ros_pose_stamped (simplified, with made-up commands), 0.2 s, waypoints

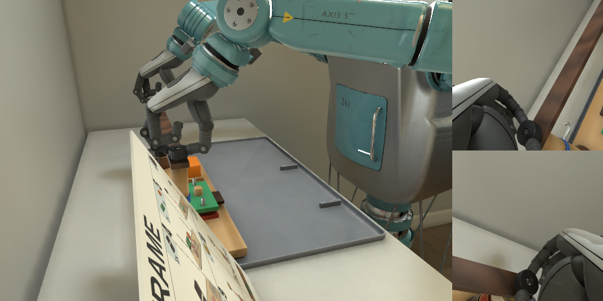R 652 -109 189, 0 0 -100, 89 -46 0, 13, tips 17 27 106, 17 66 108, 6 44 68. L 651 234 192, 1 1 -100, -92 40 0, 12, tips 18 -27 107, 17 -66 108, 7 -44 68. Base. Camera 708 698 384, -26 -89 -37, -96 28 -1
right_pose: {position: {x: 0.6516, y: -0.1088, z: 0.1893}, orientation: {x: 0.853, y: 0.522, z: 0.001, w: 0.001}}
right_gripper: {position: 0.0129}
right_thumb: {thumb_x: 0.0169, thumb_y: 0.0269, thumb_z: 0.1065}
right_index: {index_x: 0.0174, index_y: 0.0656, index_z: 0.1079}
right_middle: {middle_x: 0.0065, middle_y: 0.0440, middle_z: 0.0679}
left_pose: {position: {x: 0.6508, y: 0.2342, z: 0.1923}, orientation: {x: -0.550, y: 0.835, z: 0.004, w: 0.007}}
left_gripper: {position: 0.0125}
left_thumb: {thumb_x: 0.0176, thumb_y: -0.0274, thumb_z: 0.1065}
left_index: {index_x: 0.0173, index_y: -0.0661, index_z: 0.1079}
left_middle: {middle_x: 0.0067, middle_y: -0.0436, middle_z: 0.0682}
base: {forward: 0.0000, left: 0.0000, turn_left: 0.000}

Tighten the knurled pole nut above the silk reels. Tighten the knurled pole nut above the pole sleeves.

right_pose: {position: {x: 0.6519, y: -0.1081, z: 0.1896}, orientation: {x: 0.968, y: 0.251, z: 0.002, w: 0.000}}
right_gripper: {position: 0.0000}
right_thumb: {thumb_x: 0.0179, thumb_y: 0.0350, thumb_z: 0.1039}
right_index: {index_x: 0.0186, index_y: 0.0571, index_z: 0.1041}
right_middle: {middle_x: 0.0065, middle_y: 0.0440, middle_z: 0.0637}
left_pose: {position: {x: 0.6516, y: 0.2344, z: 0.1923}, orientation: {x: -0.286, y: 0.958, z: 0.003, w: 0.006}}
left_gripper: {position: 0.0000}
left_thumb: {thumb_x: 0.0178, thumb_y: -0.0357, thumb_z: 0.1033}
left_index: {index_x: 0.0184, index_y: -0.0567, index_z: 0.1044}
left_middle: {middle_x: 0.0067, middle_y: -0.0436, middle_z: 0.0640}
base: {forward: 0.0000, left: 0.0002, turn_left: 0.000}
